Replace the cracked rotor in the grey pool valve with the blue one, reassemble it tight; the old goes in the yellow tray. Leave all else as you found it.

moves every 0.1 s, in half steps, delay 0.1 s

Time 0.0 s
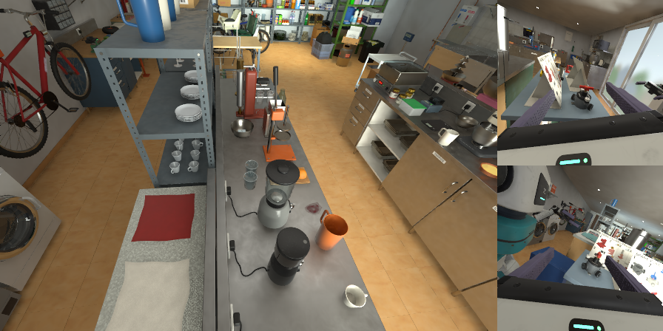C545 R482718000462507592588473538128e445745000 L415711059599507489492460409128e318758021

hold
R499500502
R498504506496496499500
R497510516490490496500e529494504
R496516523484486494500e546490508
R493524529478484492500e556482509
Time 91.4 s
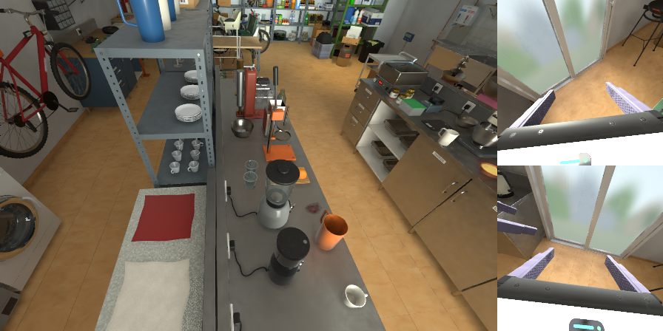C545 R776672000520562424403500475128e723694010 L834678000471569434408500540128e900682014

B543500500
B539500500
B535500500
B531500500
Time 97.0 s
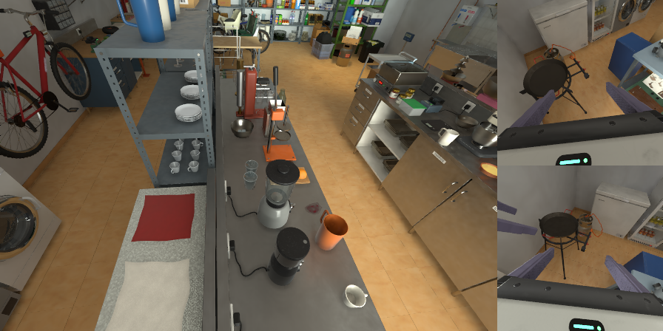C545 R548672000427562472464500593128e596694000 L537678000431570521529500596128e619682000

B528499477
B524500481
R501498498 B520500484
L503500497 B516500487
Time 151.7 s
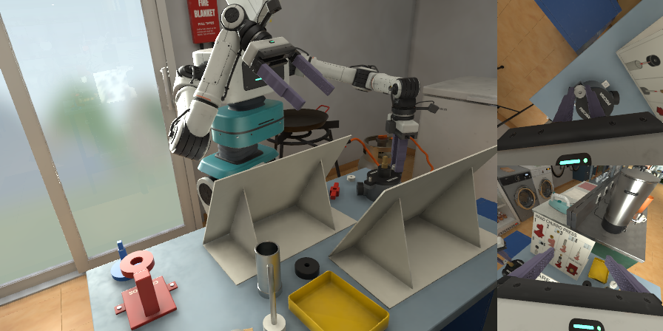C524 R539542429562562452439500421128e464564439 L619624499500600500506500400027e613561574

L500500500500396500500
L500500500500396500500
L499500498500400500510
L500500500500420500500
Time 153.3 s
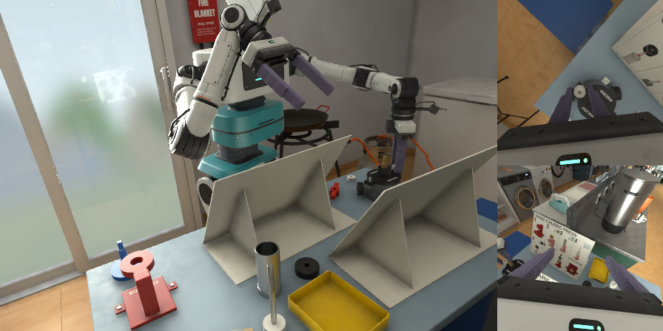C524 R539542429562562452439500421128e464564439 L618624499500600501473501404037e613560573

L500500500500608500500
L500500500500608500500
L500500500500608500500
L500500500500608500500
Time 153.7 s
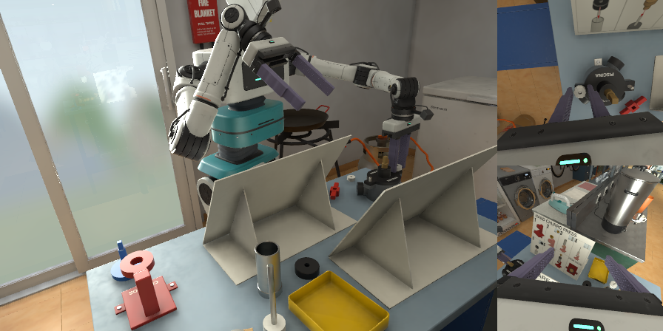C524 R539542429562562452439500421128e464564439 L619624499501600500411501454037e614558574

L500500500501608502500
L500500500501608502500
L500500500500608500500
L500500500500608500500
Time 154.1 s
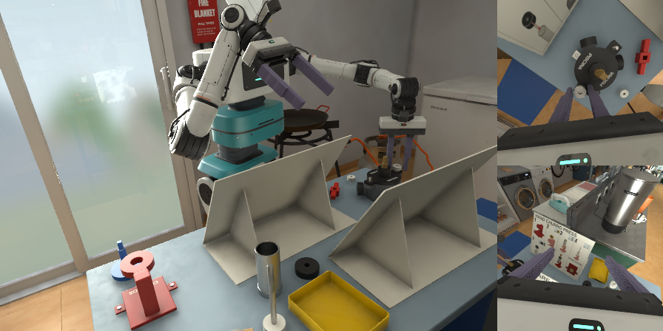C524 R539542429562562452439500421128e464564439 L619624499500600500406500535037e614556574

L500498500500608500500
L500500500500606500500
L500500500500606500500
L500500500500608500500
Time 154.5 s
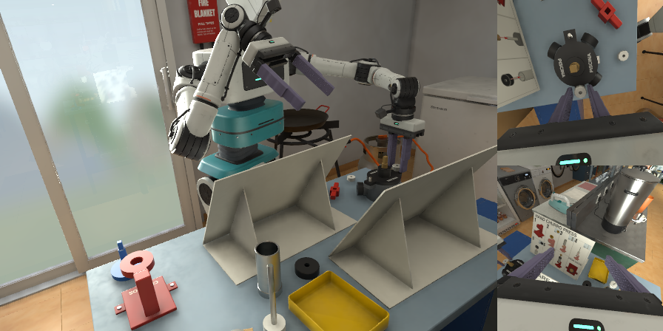C524 R539542429562562452439500421128e464564439 L619624499500600500463500593037e615555574

L500500500500608500500
L500500500500608500500
L500500500500608500500
L500500500500608500500
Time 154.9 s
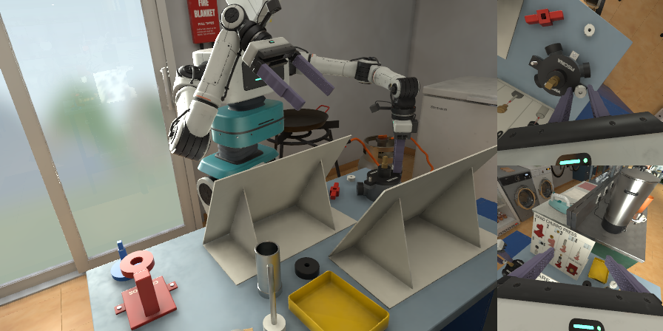C524 R539542429562562452439500421128e464564439 L618624499500600499534501594037e615554574

L500500500502604499485
L501500502502584499500
L500500500500560500500
L500500500500532500500
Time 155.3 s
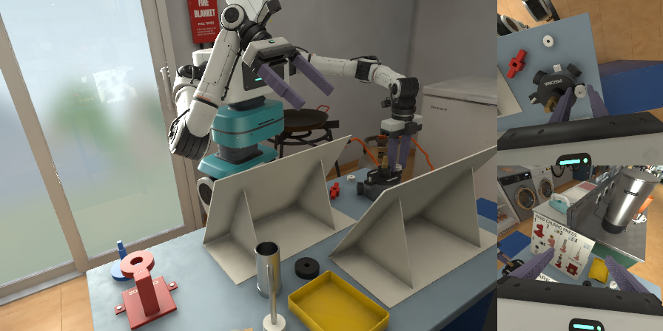C524 R539542429562562452439500421128e464564439 L618624499500600500593500536037e615553574

hold
hold
hold
hold
L499500498500478500500
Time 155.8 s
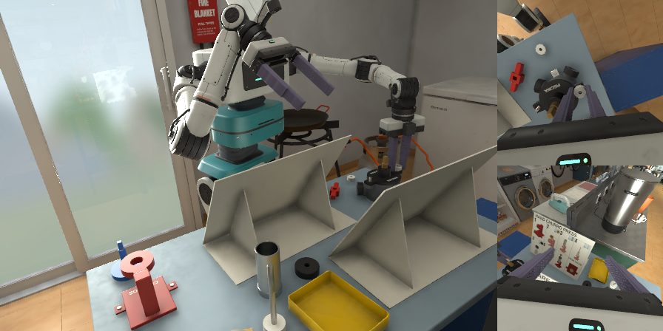C524 R539542429562562452439500421128e464564439 L619624499500600500597500522028e615552574

L499500498500450500500
L499500498500424500500
L499500498500402500500
L499500498500394500500
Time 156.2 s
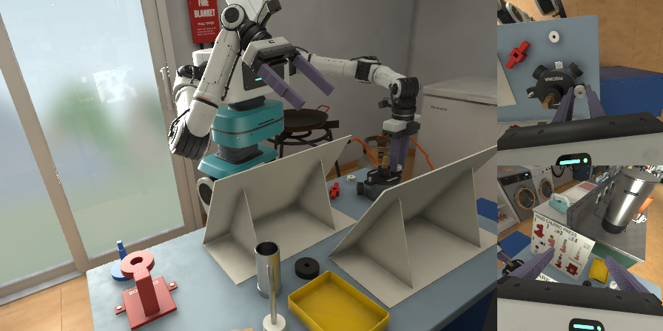C524 R539542429562562452439500421128e464564439 L619624499500600500578500562028e615553574

L499500498500392500500
L499500498500390500500
L499500498499390498500
L499500498499392498500
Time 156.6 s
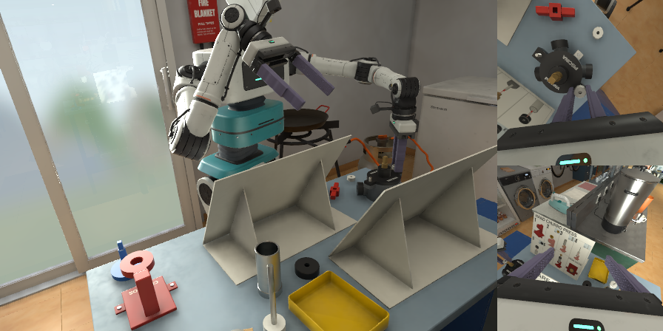C524 R539542429562562452439500421128e464564439 L619624499500600500507500600028e615554574

L499500498500392500500
L499500498498392501500
L499500498498392501500
L499500498498392501500
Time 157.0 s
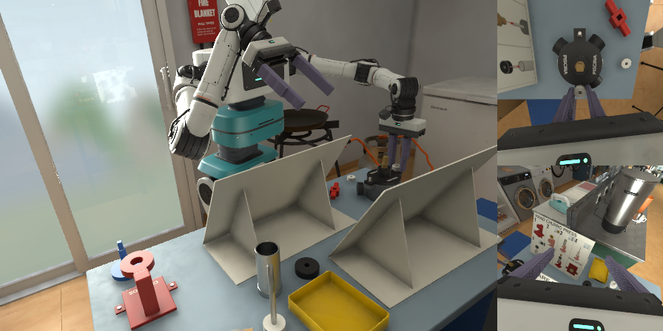C524 R539542429562562452439500421128e464564439 L619623499500600500431500573028e614555574

L499500498500392500500
L499500498500392500500
L499500498499392498500
L499500498499392498500
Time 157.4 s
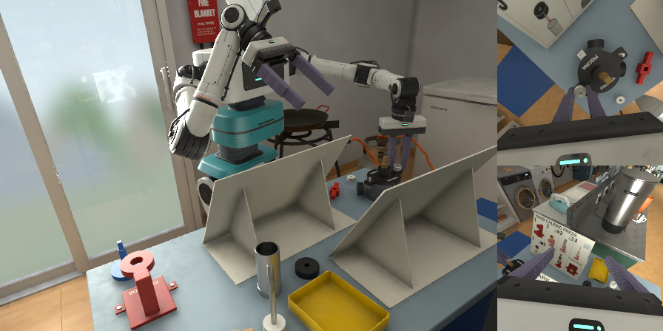C524 R539542429562562452439500421128e464564439 L619623499500600501400500498028e614557574

L499500498499392498500
L499500498499392498500
L499500498500394500500
L499498498500394500500
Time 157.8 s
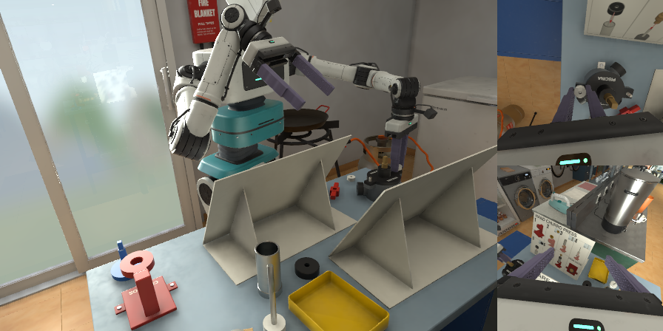C524 R539542429562562452439500421128e464564439 L619623499500600501434501425028e614559573

L499498498499392498500
L499498498499392498500
L499498498500392500500
L499498498500392500500
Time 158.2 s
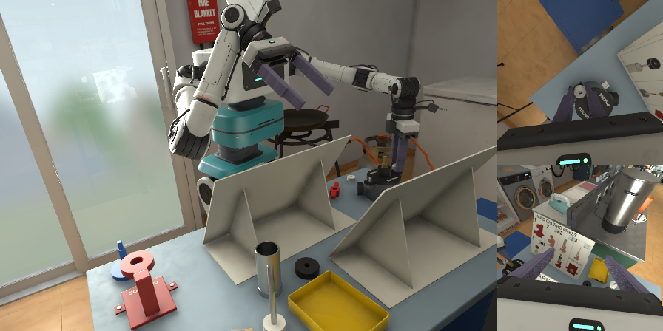C524 R539542429562562452439500421128e464564439 L619623499500600501511501401028e613561573

L499498498500392500500
L499498498500392500500
L499498498500396500510
L499498498500416500509
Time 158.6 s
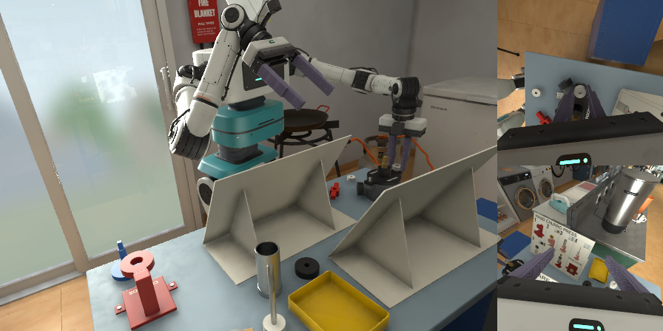C524 R539542429562562452439500421128e464564439 L619623499500600501581501441028e612563573

L499498498500444500500
L499500498500490500500
L499500498500536500500
L501500502500574500500
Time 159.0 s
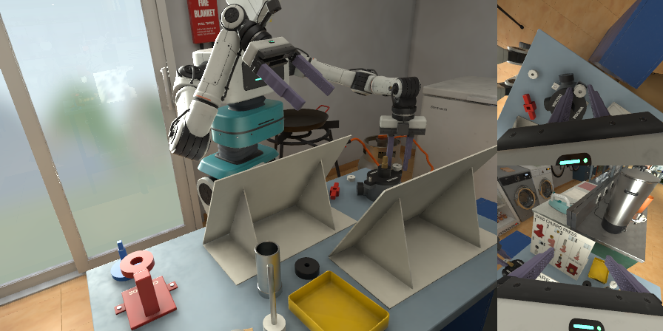C524 R539542429562562452439500421128e464564439 L618623499500600500593501463037e612564573

L501500502500598500500
L500500500500606500500
L501500502500608500500
L501500502500608500500
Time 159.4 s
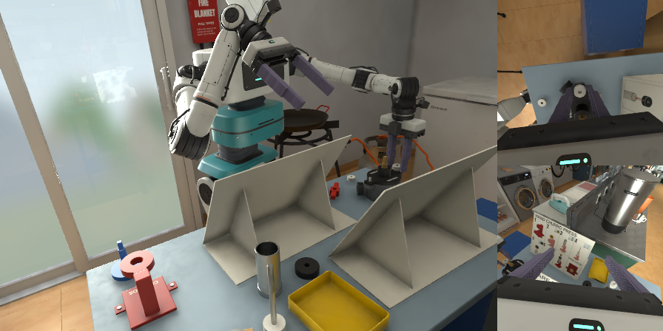C524 R539542429562562452439500421128e464564439 L618623499500600501544501410037e612562573

L500500500500608500500
L500500500500608500500
L500500500500608500500
L502500499500608500500
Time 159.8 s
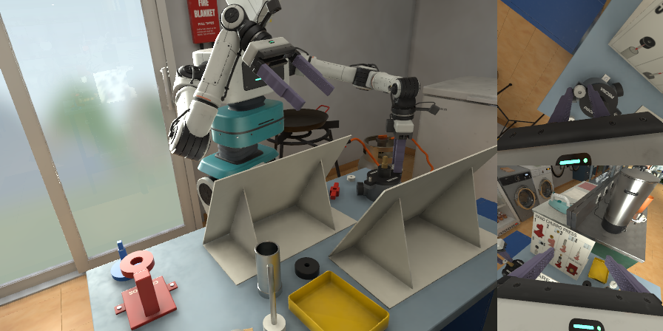C524 R539542429562562452439500421128e464564439 L618623499500600501473501404037e613560573

L502500499500608500500
L500500500500608500500
L498500501500608500500
L500498500500606500500
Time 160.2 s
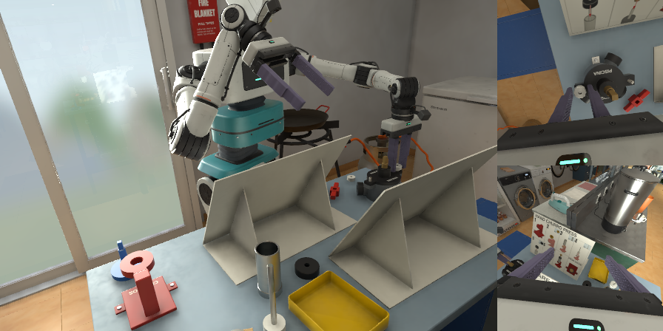C524 R539542429562562452439500421128e464564439 L619623499501600500406501465037e614558574

L500500500501606502500
L500500500501608502500
L500500500500608500500
L500500500500608500500
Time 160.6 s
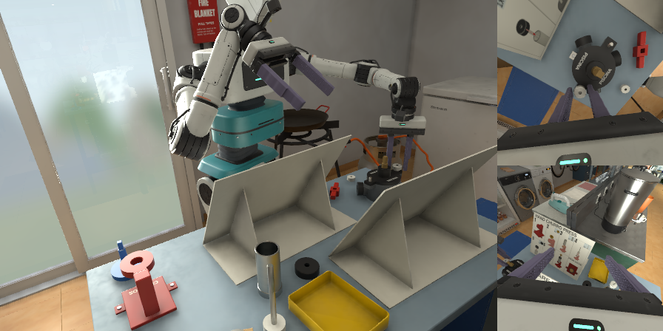C524 R539542429562562452439500421128e464564439 L619623499500600500411500545037e614556574

L500500500500608500500
L500500500500608500500
L500500500500608500500
L500500500500608500500
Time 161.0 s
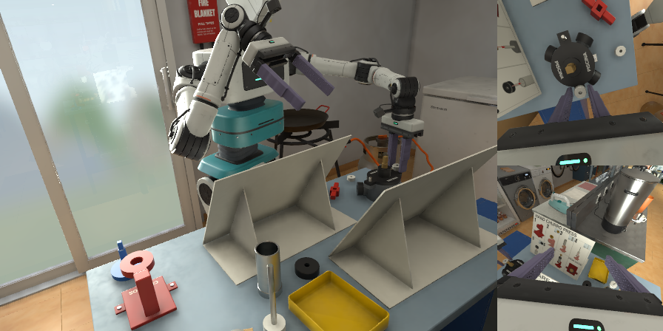C524 R539542429562562452439500421128e464564439 L619623499500600500473500596037e615555574

L500500500500608500500
L500500500500608500500
L500500500500606500500
L500500500500606500500
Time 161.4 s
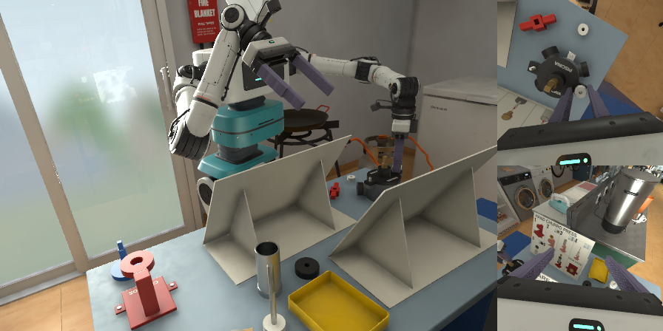C524 R539542429562562452439500421128e464564439 L619623499500600499553501585037e615553574

L500500500502604499485
L501500502502586499500
L500500500500560500500
L500500500500532500500
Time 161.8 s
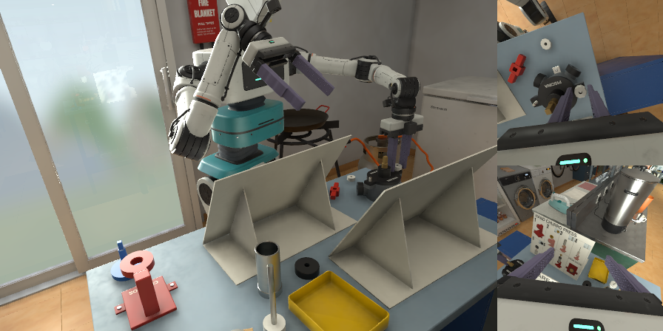C524 R539542429562562452439500421128e464564439 L619623499500600500595500530037e615552574

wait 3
L500500500500500500493
L500500500500500500504
hold
hold
L500500500500476500500
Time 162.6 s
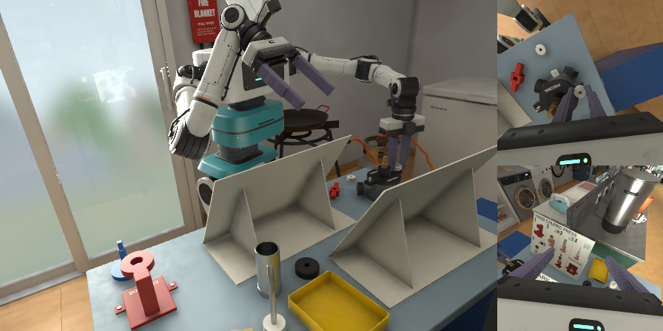C524 R539542429562562452439500421128e464564439 L619623499500600500598500521029e615552574

L500500500500450500500
L500500500500424500500
L500500500500404500500
L499500498500394500500
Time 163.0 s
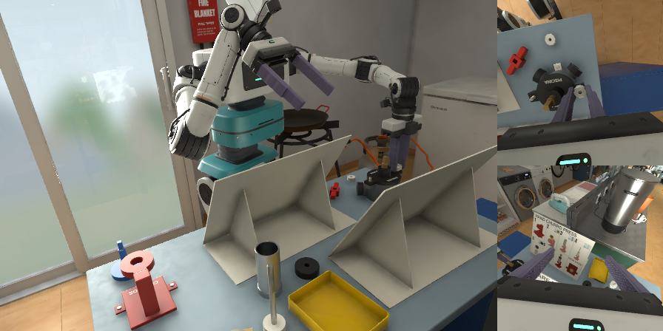C524 R539542429562562452439500421128e464564439 L619623499500600500584500554029e615553574

L499500498500392500500
L499500498500392500500
L499500498500392500500
L499500498500392500500
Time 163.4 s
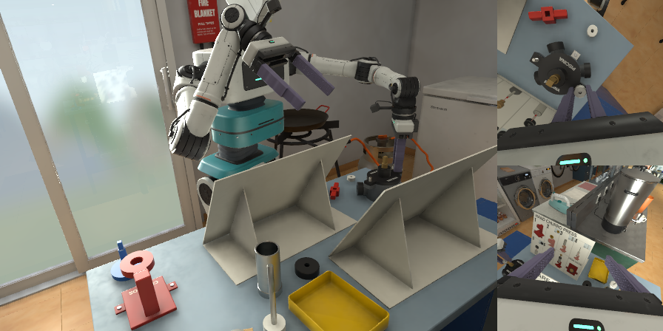C524 R539542429562562452439500421128e464564439 L619623499500600500518500598029e615554574

L499500498500392500500
L499498498500392500500
L499498498500392500500
L499498498500392500500
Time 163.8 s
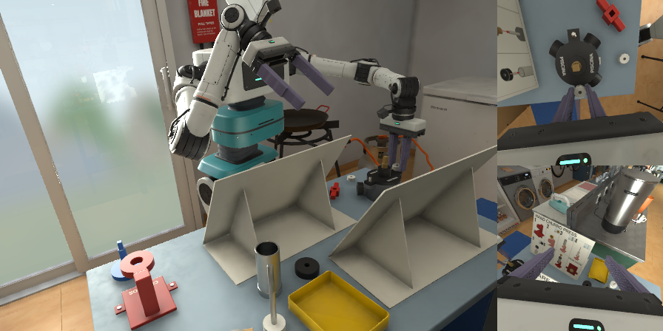C524 R539542429562562452439500421128e464564439 L619623499500600500439500579029e614555574

L499498498500392500500
L499498498499392498500
L499498498499392498500
L499498498500392500500
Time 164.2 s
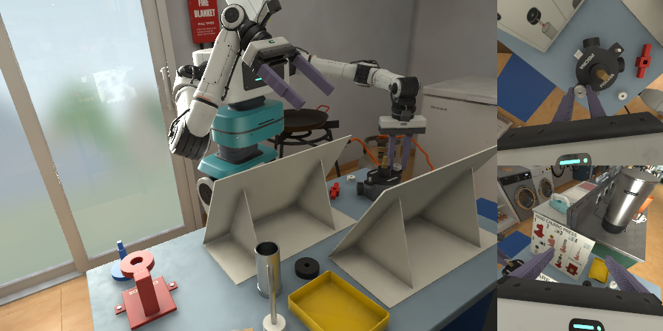C524 R539542429562562452439500421128e464564439 L619623499500600500400500508029e614557574

L499498498500394500500
L499498498499394498500
L499498498499392498500
L499498498500392500500
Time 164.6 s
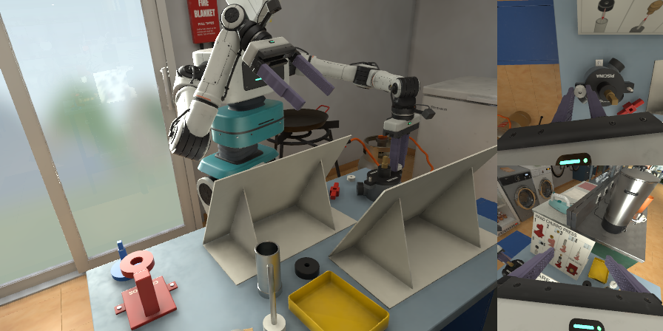C524 R539542429562562452439500421128e464564439 L619623499500600500426500433029e614559574

L499498498500392500500
L499498498500392500500
L499498498500392500500
L500498500500392500500
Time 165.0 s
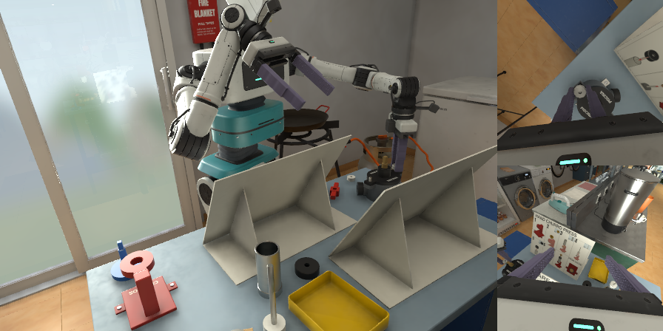C524 R539542429562562452439500421128e464564439 L619623499500600500500500400029e613561573

L500498500500392500500
L500498500500392500500
L499498498500396500510
L500498500500416500508
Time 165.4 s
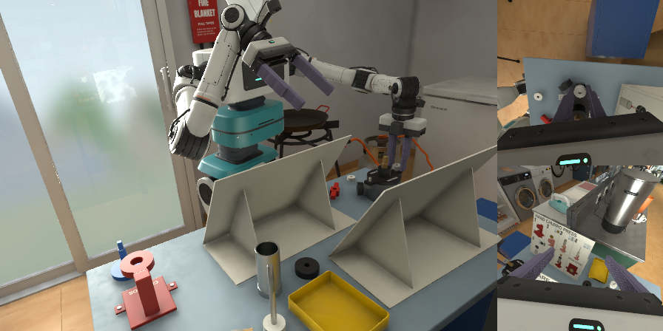C524 R539542429562562452439500421128e464564439 L619623499500600500574500433029e612563573

L500498500500444500500
L500498500500490500500
L500500500500536500500
L500502500500574500500
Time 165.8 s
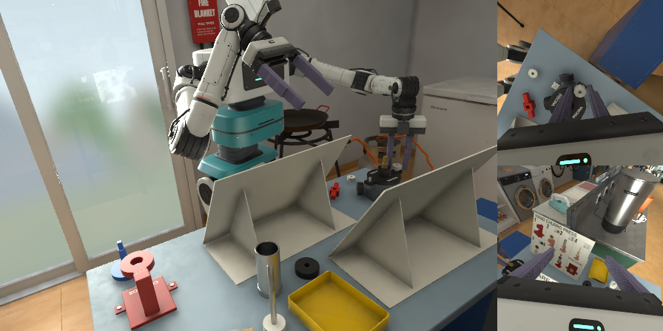C524 R539542429562562452439500421128e464564439 L619623499500600500594500467037e612564573

L500500500500598500500
L501500502500606500500
L501502502500608500500
L500500500500608500500
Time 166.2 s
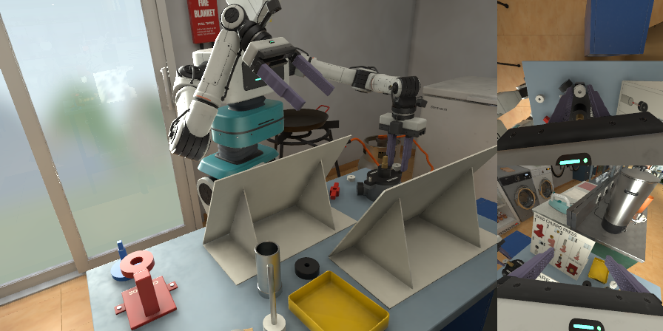C524 R539542429562562452439500421128e464564439 L619623499500600500553500415037e613562573

L500500500500608500500
L500500500500608500500
L500500500500606500500
L500500500500606500500
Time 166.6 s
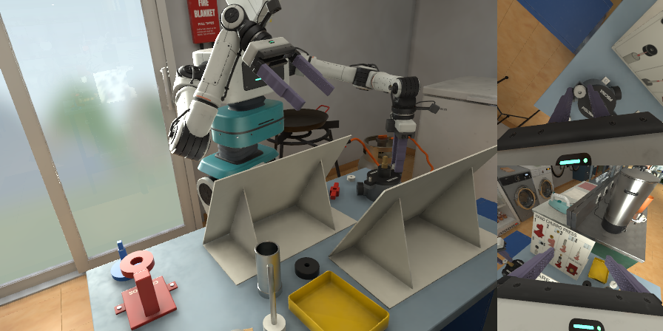C524 R539542429562562452439500421128e464564439 L619623499500600500473500404037e613560573

L500500500500608500500
L500500500500608500500
L500500500500608500500
L500498500500608500500
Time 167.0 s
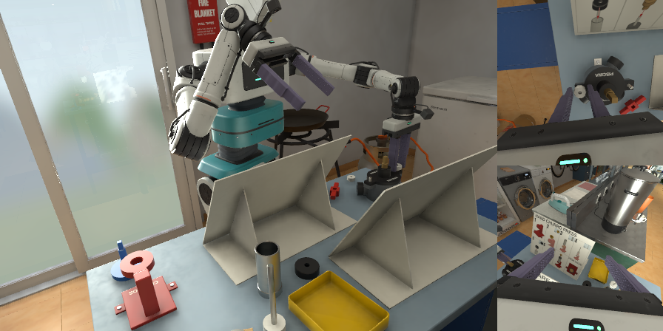C524 R539542429562562452439500421128e464564439 L619623499500600500411500455037e614558574

L500500500500608500500
L500500500500608500500
L500500500500608500500
L500500500500608500500
